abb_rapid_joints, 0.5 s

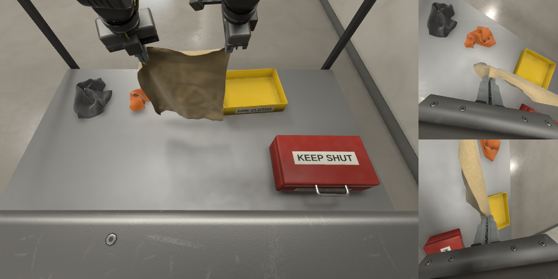R joints 120 8 -111 98 -67 6 83, 585 -53 396, 38 4 -93, 92 11 38, 2. L joints 134 17 -130 116 -53 6 -161, 546 174 396, 37 4 -93, 27 -96 7, 2. Torso joints 847. Base. Head 0 61. Camera 116 1 725, 48 0 -87, 0 -100 0
T_ROB_R: MoveAbsJ [120.3,7.7,-110.7,97.5,-67.2,5.6,83.5], vmax, fine, tool0;
T_ROB_R: g_MoveTo 2.1;
T_ROB_L: MoveAbsJ [134.4,16.8,-130.2,116.2,-53.5,6.0,-160.6], vmax, fine, tool0;
T_ROB_L: g_MoveTo 2.3;
Set_torso [847.2];
Set_base [0.0,0.0,0.0];
Set_head [0.1,61.0];

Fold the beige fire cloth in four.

T_ROB_R: MoveAbsJ [118.3,9.5,-111.5,96.9,-62.7,5.7,70.8], vmax, fine, tool0;
T_ROB_R: g_MoveTo 0.0;
T_ROB_L: MoveAbsJ [133.4,18.1,-127.8,123.7,-59.7,4.2,-154.4], vmax, fine, tool0;
T_ROB_L: g_MoveTo 0.0;
Set_base [-0.1,0.0,0.0];
